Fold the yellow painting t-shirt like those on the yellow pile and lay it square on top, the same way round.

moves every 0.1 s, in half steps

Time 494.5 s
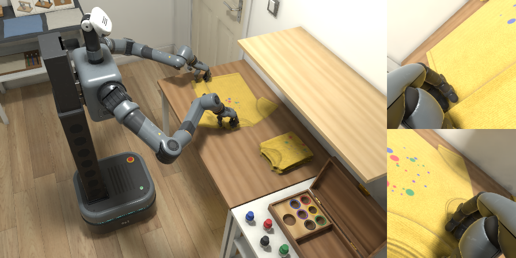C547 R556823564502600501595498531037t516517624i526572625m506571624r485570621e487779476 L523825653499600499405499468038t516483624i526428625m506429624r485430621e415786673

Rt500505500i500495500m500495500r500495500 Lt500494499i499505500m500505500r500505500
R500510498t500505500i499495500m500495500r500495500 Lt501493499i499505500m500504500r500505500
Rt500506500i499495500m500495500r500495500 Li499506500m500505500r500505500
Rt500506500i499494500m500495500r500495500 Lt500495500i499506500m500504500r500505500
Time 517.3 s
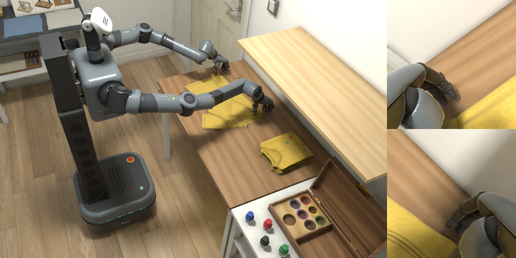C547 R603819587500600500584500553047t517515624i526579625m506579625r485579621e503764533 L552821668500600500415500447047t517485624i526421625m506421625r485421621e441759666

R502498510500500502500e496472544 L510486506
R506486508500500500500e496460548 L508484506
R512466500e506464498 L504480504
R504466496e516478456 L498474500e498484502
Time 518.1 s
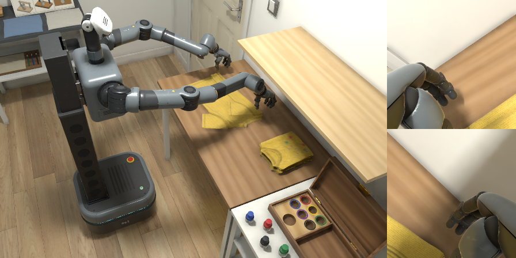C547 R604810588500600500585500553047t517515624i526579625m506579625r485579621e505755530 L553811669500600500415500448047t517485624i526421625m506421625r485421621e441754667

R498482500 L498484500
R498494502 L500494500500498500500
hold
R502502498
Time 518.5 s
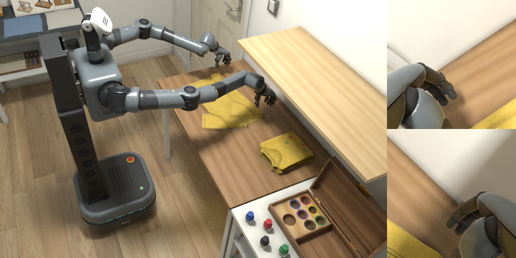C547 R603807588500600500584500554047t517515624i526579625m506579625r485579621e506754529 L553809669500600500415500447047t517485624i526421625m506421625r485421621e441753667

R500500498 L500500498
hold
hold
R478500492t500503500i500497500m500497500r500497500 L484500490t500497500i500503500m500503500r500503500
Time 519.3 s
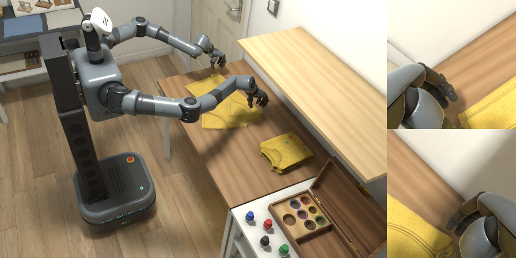C547 R591807584501600500585500553031t517526623i526572624m506575624r485575621e506752506 L544809663501600500415501447038t517481624i526426625m506426625r485426621e434753673

R412502474t499493501i500503501m500500501 L444504466498500502500t500499500i500502500m500502500
R410502474i500502500 L442504462t500494499i500504500
R408504472 L440504460t501487497i499508498m500505499
R410506472i500502500m500501500 L442504462t500502500i500499500m500500501
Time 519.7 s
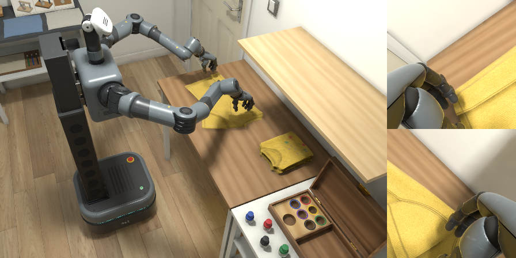C547 R571808578501600500584499554037t516520624i526574625m506574625r485575621e502749488 L531810655500600500415500447027t517474622i526431624m506429624r485428621e427752679

R414506474i500501500 L444506466m500499500
R418508476e474484452 L446510466t499509502e478498512
R424510476 L450512468m500499500e480498510
R432510478 L454512472e484498508
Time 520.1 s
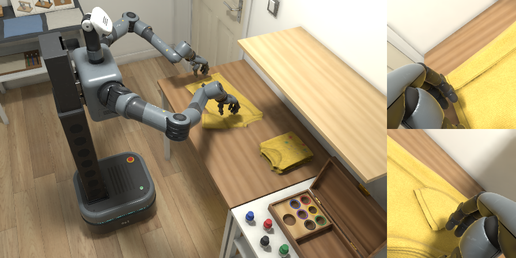C547 R555810573501600500584499554039t516519624i526575625m506575625r485575621e495746477 L521811648500600500415500447034t517478623i526428624m506428624r485428621e421751682

R438512480 L458512474
R446512482 L464512478
R454514484 L470514480
R462514488 L474514482
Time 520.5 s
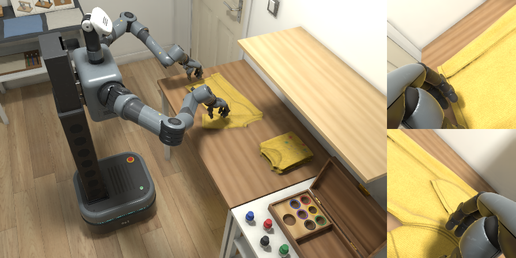C547 R541813568500600500584500554039t516519624i526575625m506575625r485575621e491745470 L511814642501600500415500447035t517479624i526428624m506428625r485428621e417752683

R468514490 L478514486
R474512492 L484514490
R480512492 L488512492
R484512494 L490512492
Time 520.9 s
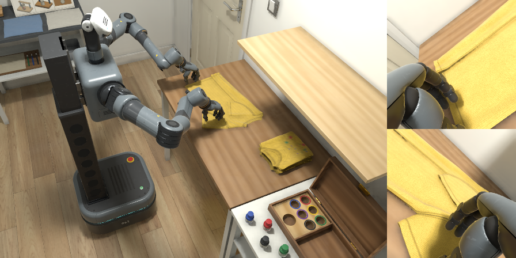C547 R535816566500600500584500554039t516519624i526575625m506575625r485575621e489746468 L508817640500600500415500447035t517479624i526428624m506428625r485428621e416754684

R490510496 L492508494
R494506498 L496504498
L498502500
hold
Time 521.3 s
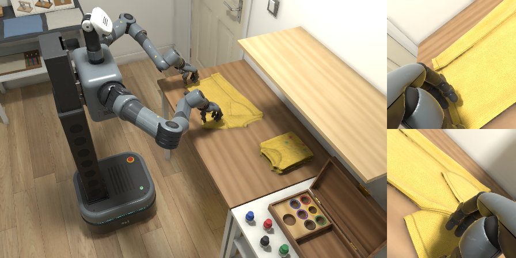C547 R534817566500600500584500554039t516519624i526575625m506575625r485575621e488746467 L507818639500600500415500447035t517479624i526428624m506428625r485428621e416755684

hold
hold
R500504500 L502504500500498502500
R500508498 L502508500
R500510498 L502510502500500500500
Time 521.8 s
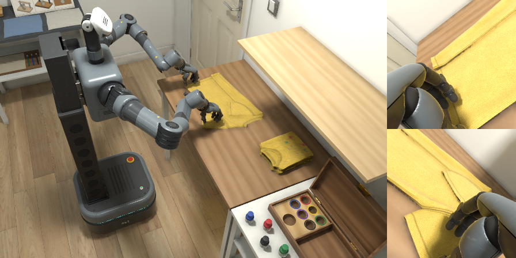C547 R534818565500600500584500554039t516519624i526575625m506575625r485575621e488747467 L507819639499600500416499446035t517479624i526428624m506428625r485428621e416755683

R500510500 L502512502
R498510500 L502512502
R498510500 L502510500
R500510498 L502510500
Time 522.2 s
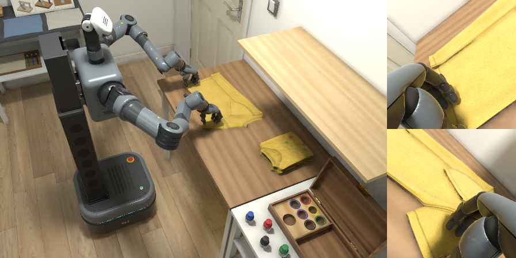C547 R533821565500600500584500554039t516519624i526575625m506575625r485575621e488748467 L507822639500600500416500446035t517479624i526428624m506428625r485428621e416757683

R500510498 L502512502500498500500
R500510500 L502512502
R500508500500498500500 L502508500
R498504500 L502504500
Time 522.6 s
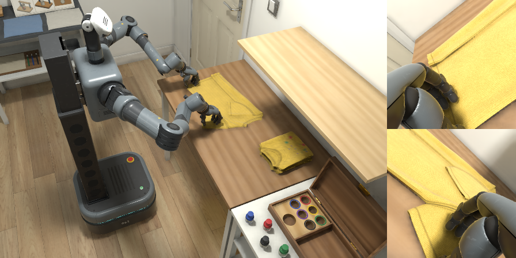C547 R534823565500600500584500554039t516519624i526575625m506575625r485575621e488749468 L508824639499600500416499445035t517479624i526428624m506428625r485428621e417758683

hold
hold
R500500500
R500502500 L500500500
R500504500 L500502500
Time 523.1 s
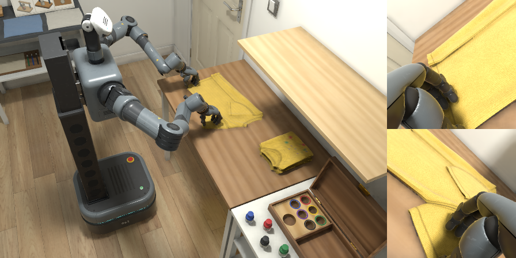C547 R533823565500600500584500554039t516519624i526575625m506575625r485575621e488749467 L508824640499600500416500445034t517479624i526428624m506428625r485428621e417758683

R500506500 L500506500
R500506500 L500506500
R500506500 L500508500
R500508500
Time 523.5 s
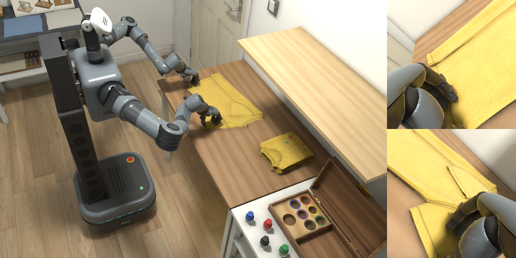C547 R533823565500600500584500555039t516519624i526575625m506575625r485575621e489750468 L508825640500600500416500445034t517479624i526428624m506428624r485428621e417759682

R500508500
Rt501500500 L500508500
Li500500501
hold
R500508500 Lm500499501
Li500499500
hold
Rt500505500i500496500m500496500r500495500 Lt500495500i499506500m500504500r500505500
Rm500495500 Li500505500m500505500r501506500
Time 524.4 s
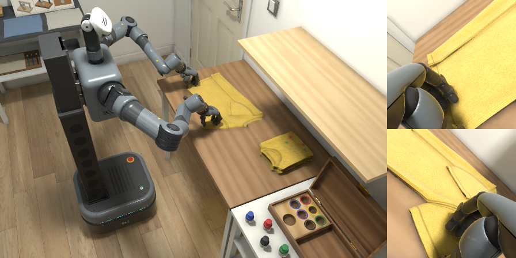C547 R533824565500600500584500555038t517519624i526574625m506574624r485574621e489750468 L508825640500600500416501445033t517478624i526429625m506429625r485428621e417759682

Rt500505500i500495500r500494500 Lt500495500i499506500m500505500r501506500
Rt500505500i500495500m500495500r501494500 Lt500496500i499507500m500505500r501506500
Rt500505500i500495500m500495500r501494500 Lt500496500m500505500r501506500
Rt500505500i500495500m500495500r501494500 Lt500496500i499507499m500505500r501506499
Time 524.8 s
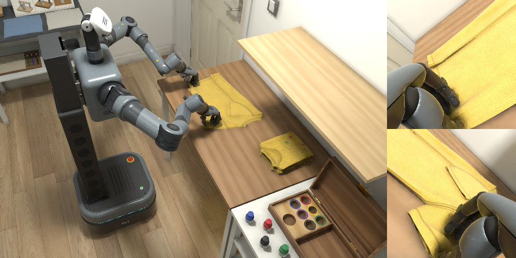C547 R533824565500600500584500555026t516525624i525568625m506567625r486565621e489750468 L508824640501600500416501445019t517472624i525436625m506436625r486438621e417759682

Rt500505500i500495500m500495500r501494500 Lt500496500i499507499m500505500r501506499
Rt500505500i500495500m500495500r501494500 Lt500496500i499507500m500505500r501506500
Rt500506500i500495500m500495500r501494500 Lt500495500m500505500
Rt501506500i500495500m500495500r501494500 Lt500495500i499506500m500505500r500505500
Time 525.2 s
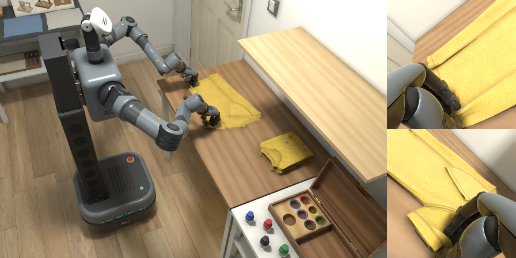C547 R533823565500600500584500555016t516530624i525563625m506562625r486558621e489750468 L508824640500600500416500445008t517467624i524443625m506442624r487444621e417759682

Rt501506500i500495500m500495500r501494500 L498510500t500495500i499507499m500505500r501506500
Rt501507500i500495500m500495500r501494499 Lt500495500i499507499m500505500r501506500
Rt500507499i499495500m500495500r501494499 Lt500494500i499507499m500505500r500506500
R500506498t500507499i499494500m500495500r501494500 Lt500493500m500505500
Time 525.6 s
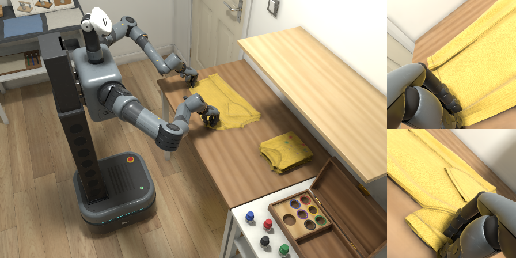C547 R533823565500600500584500555006t517535624i524558625m506557625r487552621e489750468 L508824639500600500416500445001t517465624i524447625m506446625r487450621e417759682

Rt500507500i499494500m500495500 Lt500496499i500502499m500506500
R502508500t500505500i499494500m500494500 Lt500492498i500505498m500502499
Rt500506500i499493499m500494500 L498508502t502477492i499514495m500506497
R500508498t501507498m500497499 Lt505464483i498522490m500509494
